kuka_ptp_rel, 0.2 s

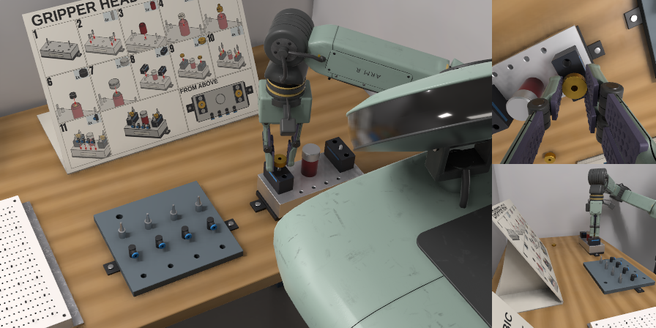R joints 74 104 -72 117 -69 99 -107, 619 -83 110, 0 0 -100, 44 90 0, 23. Torso joints 618. Base. Camera -271 483 1070, 64 -36 -68, -47 -88 3

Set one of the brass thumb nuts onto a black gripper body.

PTP_REL {A1 -0.03, A2 -0.21, A3 -0.32, A4 0.21, A5 -0.32, A6 -0.22, A7 0.09}
GRIP(0.0)
